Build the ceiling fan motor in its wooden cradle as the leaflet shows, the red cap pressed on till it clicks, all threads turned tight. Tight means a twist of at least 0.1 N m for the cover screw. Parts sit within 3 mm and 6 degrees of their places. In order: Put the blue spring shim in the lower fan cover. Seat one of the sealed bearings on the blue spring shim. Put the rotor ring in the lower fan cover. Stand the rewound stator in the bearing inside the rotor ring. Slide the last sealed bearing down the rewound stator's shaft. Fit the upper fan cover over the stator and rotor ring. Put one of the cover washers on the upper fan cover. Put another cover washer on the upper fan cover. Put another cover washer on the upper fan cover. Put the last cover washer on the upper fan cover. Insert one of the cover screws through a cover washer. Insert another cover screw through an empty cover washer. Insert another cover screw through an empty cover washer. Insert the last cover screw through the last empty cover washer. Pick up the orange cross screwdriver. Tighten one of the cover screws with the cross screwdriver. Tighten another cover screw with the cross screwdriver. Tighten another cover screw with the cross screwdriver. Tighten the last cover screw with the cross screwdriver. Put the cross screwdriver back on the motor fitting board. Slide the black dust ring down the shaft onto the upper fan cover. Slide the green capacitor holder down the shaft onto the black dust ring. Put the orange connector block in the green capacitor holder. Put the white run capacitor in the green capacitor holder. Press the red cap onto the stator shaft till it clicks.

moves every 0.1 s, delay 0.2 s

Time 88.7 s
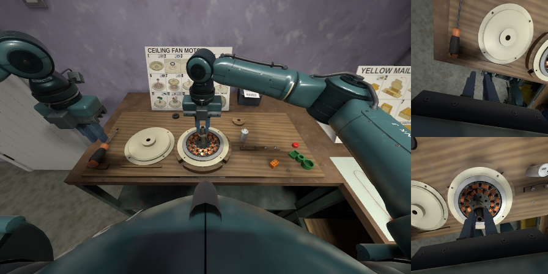C547 R496588337500600500600500499018e568541314 L424574316500600500600500500018e370522263 E500548

R500527500500500500500
R500526500
R500525500
R500520500
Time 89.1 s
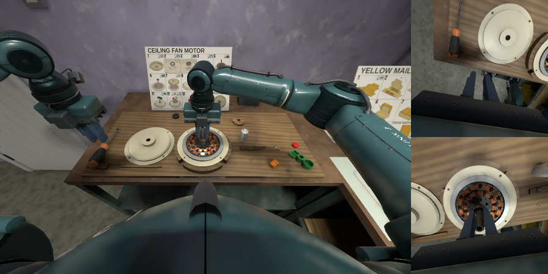C547 R496595337500600501600500499018e568545314 L424574316500600500600500500018e370522264 E500548

hold
hold
R500502500e501497500 L506508510500500500540
R500487500e500490501 L513516520500500500540
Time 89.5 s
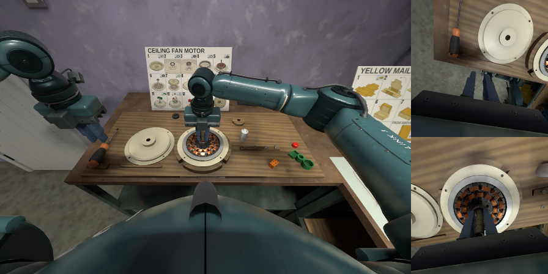C547 R496598337500600501600500499018e568546314 L424574316500600500600500500018e370522264 E500548

R500465501e501482501 L520523528500500500540
R503451499e502475501 L524527531500500500540
R517457495 L526530534500500500534
R533472492 L526530535
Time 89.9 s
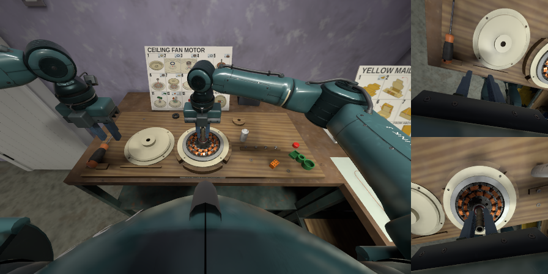C548 R497591336500600500600500499018e568542313 L429580323500600500600500500038e374520271 E500548

R546485490 L524526531
R551494488 L519523524
R553498487 L511519515
R553498487e548501476 L505515507
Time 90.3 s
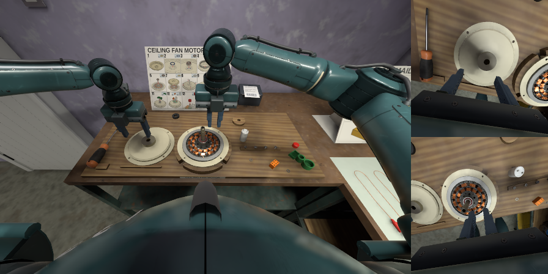C548 R509577333500600501600500499018e580536311 L440593337500600499600500500072e385520288 E500548

R553498487e547500472 L502509502
R552498487e544500469
R552499487e539500467
R552499487e538500463
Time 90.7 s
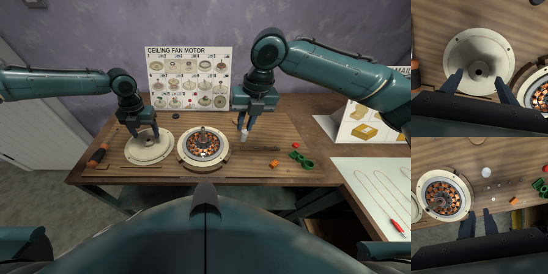C548 R532576328499600500600501499018e601537301 L443599341500600500600500500072e389523293 E500548

R553498487
R552498488
R546499489
R538499490
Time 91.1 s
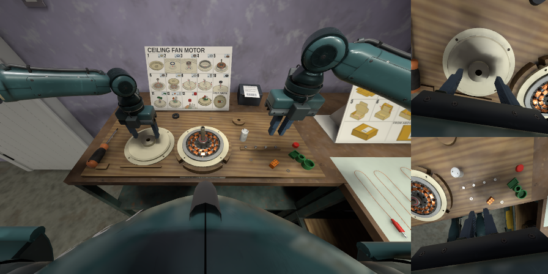C548 R554575322499600500600501499018e618537284 L443599341500600500600500500072e389523293 E500548

R528499493
R518499496499500499500
R509500498
hold
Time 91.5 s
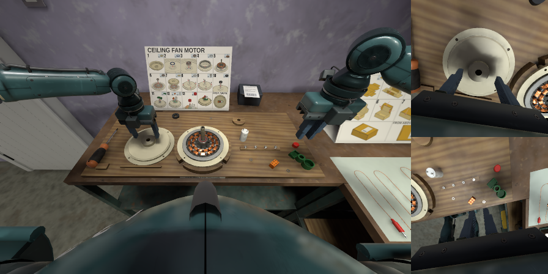C548 R571575318499600500600501499018e627537270 L443599341500600500600500500072e389523293 E500548

hold
hold
hold
L499508500
L498516500500501500500
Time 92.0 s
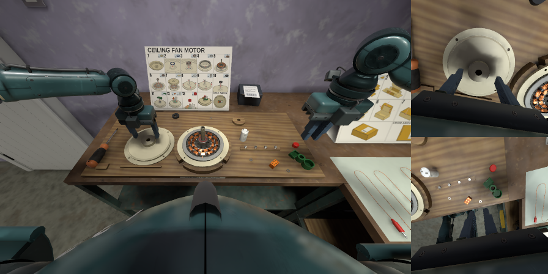C548 R574575317500600499600500499018e627537268 L443599341500600500600500500072e389523293 E500548

L498518499e502504503
L500513500
R500500500 L500506500500500500500
hold
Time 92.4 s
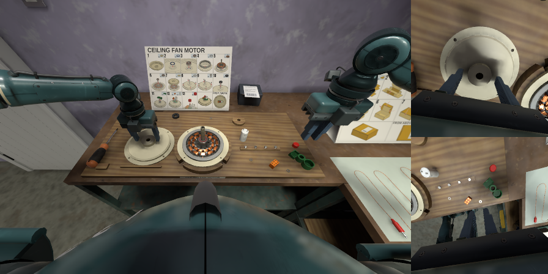C548 R574575317500600499600500499018e627537268 L442604341500600500600500499072e389525293 E500548

L500500500
hold
L500500500500500500469
hold
hold
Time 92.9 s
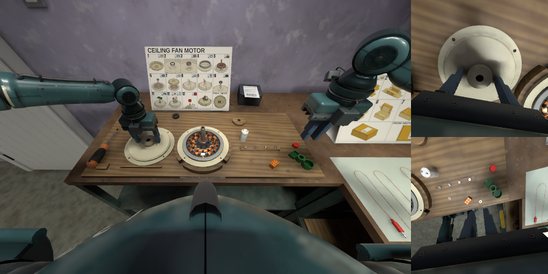C548 R573575317500600499600500499018e627537268 L442606341500600500600500499072e390525294 E500548

hold
L500500500
hold
hold
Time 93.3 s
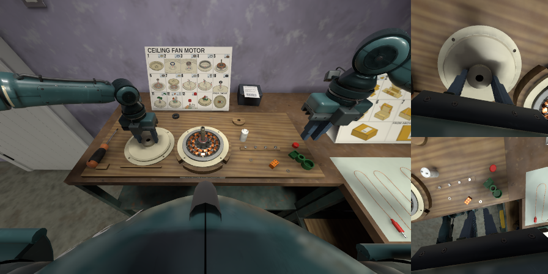C548 R573575317500600499600500499018e627537268 L442606341500600500600500499054e390525294 E500548

hold
L501488500
L504474500
L516462500
L527457497500501500500
L535458497e518479509
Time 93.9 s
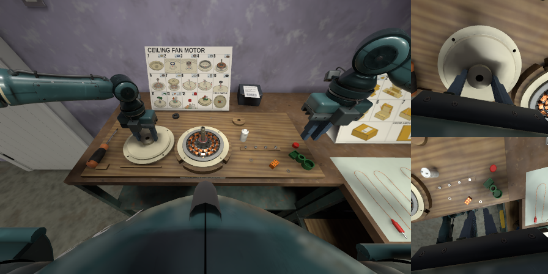C548 R573575317500600499600500499018e627537268 L443601341500600500600500499054e390523293 E500548

L538462497e521479510
L539464497500501500500e524481511
L540466496500502500500e526482511
L544471496e530483512
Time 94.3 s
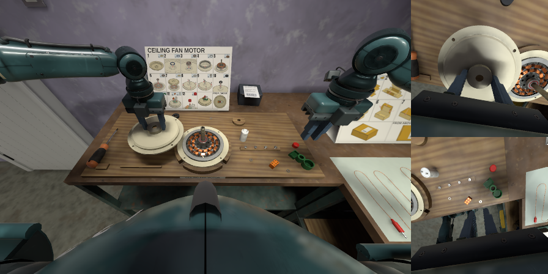C548 R573575317500600499600500499018e627537268 L457584339500600499600500498054e397515296 E500548

L547477495501501499500e534486513
L549485495501502499500e537490513
L549490495e539493513
L545494496500501500500e537495511
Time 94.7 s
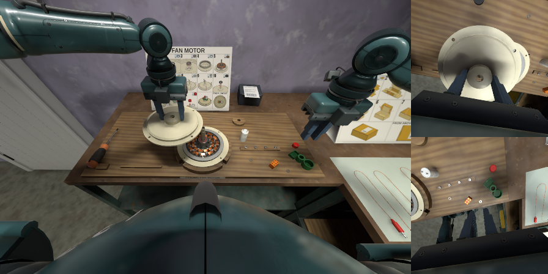C548 R573575317500600499600500499018e627537268 L475573337500600500600500496054e410508302 E500548

L537496497500501500500e532497508
L523502497e520501505
L511506498500501499500e509503503
L503505500
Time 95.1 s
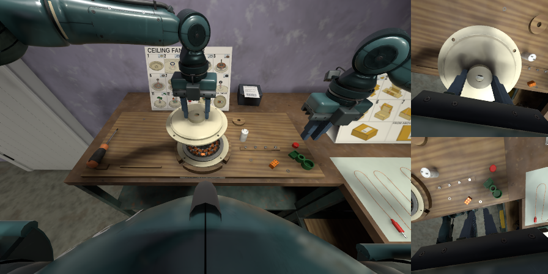C548 R573575317500600499600500499018e627537268 L494570336499600500600501494054e425506307 E500548

hold
hold
hold
hold
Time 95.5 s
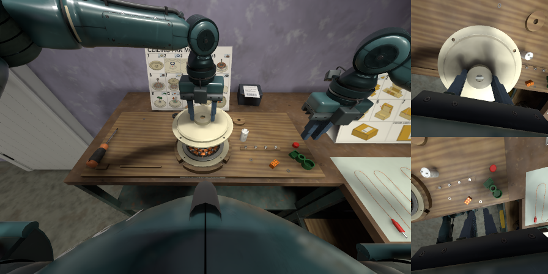C548 R573575317500600499600500499018e627537268 L497572335500600500600500494054e428507307 E500548

L500508499
L500518499500500501500
L500523499
L500520500
L500515500
